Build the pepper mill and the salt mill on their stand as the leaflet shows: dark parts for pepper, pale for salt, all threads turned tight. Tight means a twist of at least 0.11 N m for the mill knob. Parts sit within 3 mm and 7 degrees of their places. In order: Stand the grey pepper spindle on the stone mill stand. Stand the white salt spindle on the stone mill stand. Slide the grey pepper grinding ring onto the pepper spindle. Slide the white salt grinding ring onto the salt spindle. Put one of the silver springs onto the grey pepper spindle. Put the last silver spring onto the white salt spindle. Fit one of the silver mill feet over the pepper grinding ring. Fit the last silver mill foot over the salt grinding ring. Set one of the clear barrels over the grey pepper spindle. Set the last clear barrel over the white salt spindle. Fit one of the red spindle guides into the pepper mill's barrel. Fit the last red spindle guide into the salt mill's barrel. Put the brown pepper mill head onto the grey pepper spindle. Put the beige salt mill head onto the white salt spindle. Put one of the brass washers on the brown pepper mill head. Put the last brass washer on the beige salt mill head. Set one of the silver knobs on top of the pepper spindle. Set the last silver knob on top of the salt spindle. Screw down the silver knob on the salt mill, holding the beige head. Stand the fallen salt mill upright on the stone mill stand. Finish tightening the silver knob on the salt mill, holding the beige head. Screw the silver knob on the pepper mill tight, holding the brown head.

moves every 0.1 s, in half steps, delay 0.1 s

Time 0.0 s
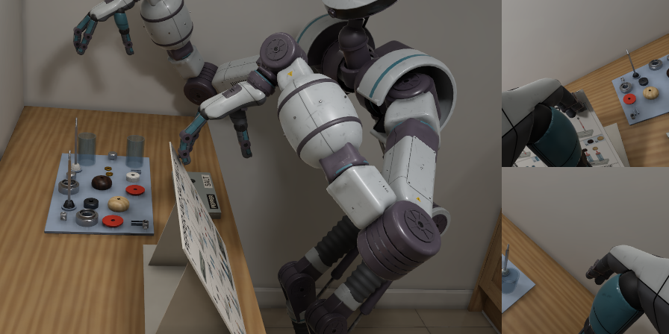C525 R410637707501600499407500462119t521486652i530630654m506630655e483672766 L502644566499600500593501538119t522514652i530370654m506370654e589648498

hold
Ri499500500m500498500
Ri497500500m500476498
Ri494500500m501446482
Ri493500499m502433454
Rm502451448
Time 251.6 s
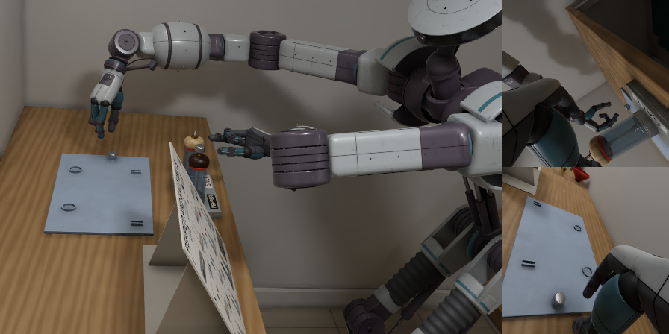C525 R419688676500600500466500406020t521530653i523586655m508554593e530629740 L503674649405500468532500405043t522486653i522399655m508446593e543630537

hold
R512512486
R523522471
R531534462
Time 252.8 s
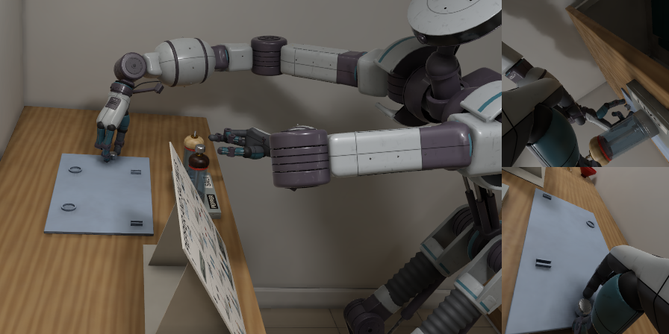C525 R426701669500600500466500406020t521530653i523586655m508554593e532634742 L503673649405500468532500405043t522486653i522399655m508446593e543630537

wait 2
Rt500505500i500498500
Rt500508500i500494500
R500500500t500511500i501491500
Rt500505500i501489500
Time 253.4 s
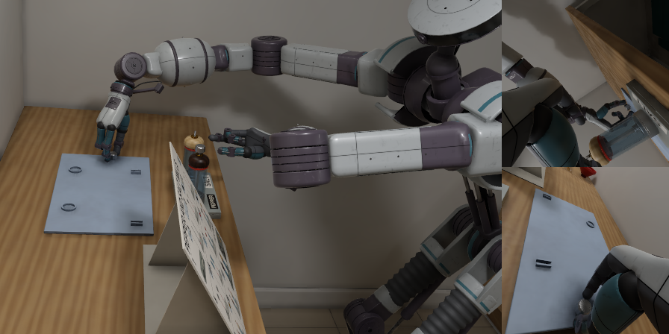C525 R426701669500600500466500406013t521535653i523583655m508554593e532634742 L503674649405500468532500405043t522486653i522399655m508446593e543630537

Rt500499500i500499500
Rt500503499i500498499m500500499
Rt501508497i501496498m500500496
Rt501511497i501493498
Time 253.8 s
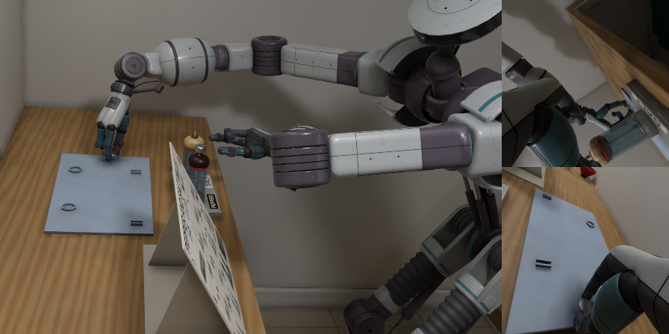C525 R426701669500600500466500406010t521537653i523580655m508555593e532634742 L503673649405500468532500405043t522486653i522399655m508446593e543630537

R500494500m500500496
R500480500i501492498m500500496
R506458496m500500496
R518436491m500500496
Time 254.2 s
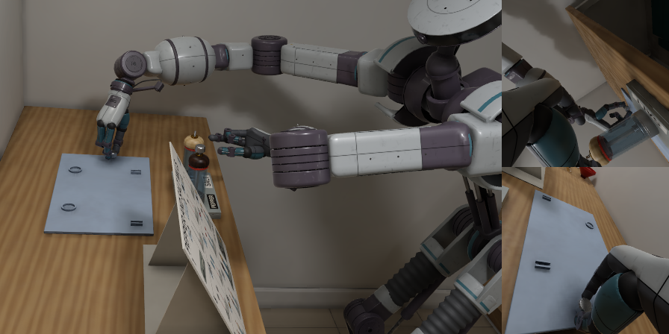C525 R426700669500600500466500406008t522539653i523580655m509555588e532634742 L503674649405500468532500405043t522486653i522399655m508446593e543630537

R538422483500498500500m500500496
R556420472500492500500e520468528
R574428464501482498500t501508498m500500496e519470525
R582436458501472498500e515476519
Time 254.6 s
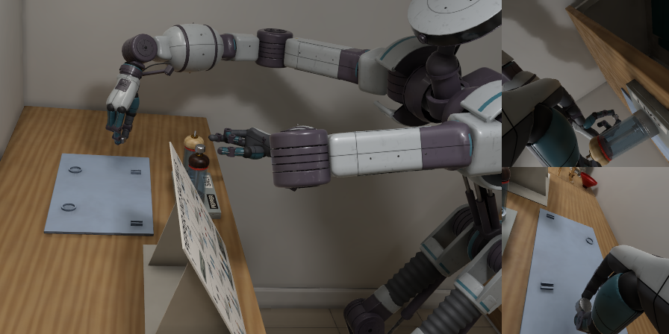C525 R434684665499600500469500405009t522539653i523580655m509555583e535629747 L503673649405500468532500405043t522486653i522399655m508446593e543630537

R584446457499466497500m500501497e512486515
R583452459498462499500e508488511
R583458459499460497500
R581458460499460497500
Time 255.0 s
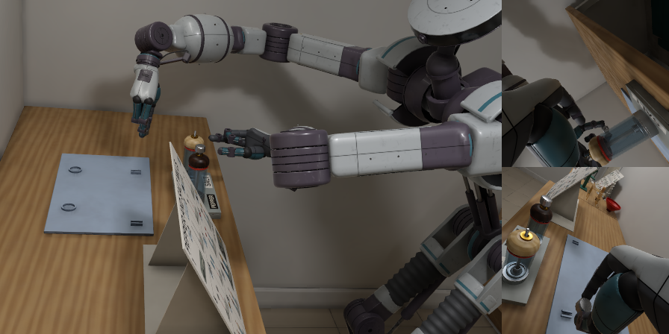C525 R451674656499600500492500400009t522539653i523580655m509556579e538625751 L503674649405500468532500405043t522486653i522399655m508446593e543630537

R582460458499460497500
R583458459501460498500
R582458458501464498500
R576460460501468498500e496488496
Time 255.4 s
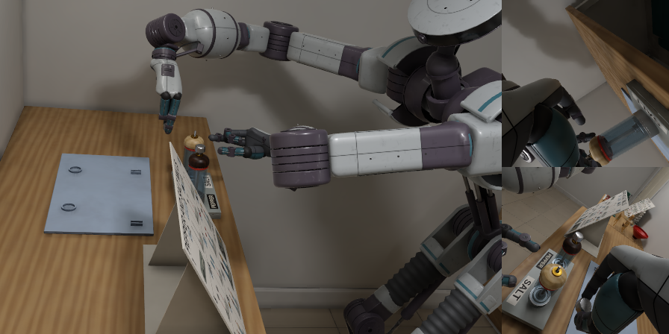C525 R468665648499600500519501402009t522539653i523580655m509556579e538624751 L503674649405500468532500405043t522486653i522399655m508446593e543630537

R566468466499476497500e496486496
R552476472499482497500
R533486483499490497500
R515492492
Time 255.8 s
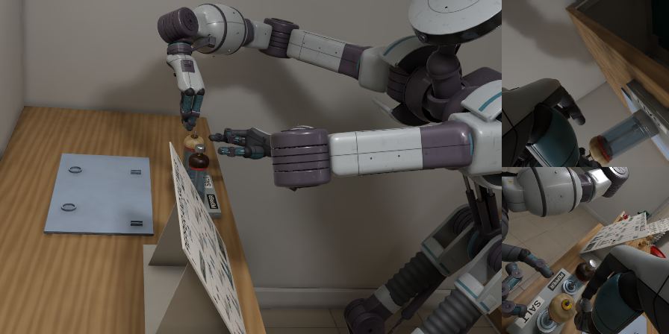C525 R480659642499600500534501406009t522539653i523580655m509556579e538621750 L503674649405500468532500405043t522486653i522399655m508446593e543630537

hold
hold
hold
R502500501
R505502503
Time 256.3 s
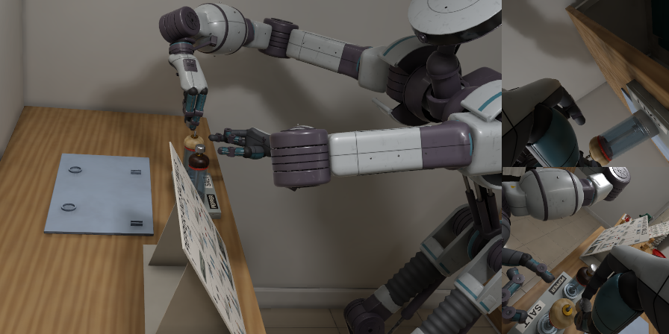C525 R481658641500600500535500406009t522539653i523580655m509556579e537621750 L503674649405500468532500405043t522486653i522399655m508446593e543630537

R509502504
R511500505
R513500506
R513500505
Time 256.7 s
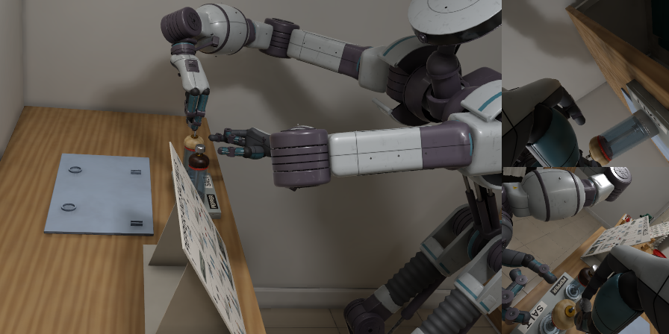C525 R483658642500600500534500406009t522539653i523580655m509556579e538621751 L503674649405500468532500405043t522486653i522399655m508446593e543630537

R510502503
R504504502
R500508500
R498510499
